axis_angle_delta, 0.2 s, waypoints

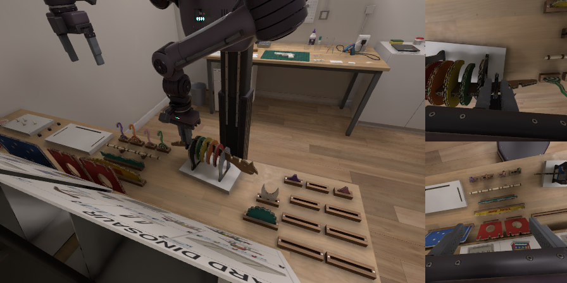R 413 -304 424, 0 0 -100, 0 100 0, 110. L 356 -19 150, 0 0 -100, -7 -100 0, 15. Base. Camera 798 323 586, -68 -36 -64, -43 90 -5

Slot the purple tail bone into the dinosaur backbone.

right position: 0.0 0.0 0.0
left position: 0.0 0.1 4.3; rotation: -0.72 -0.60 0.33 0.1
base: 0.0 0.0 0.0
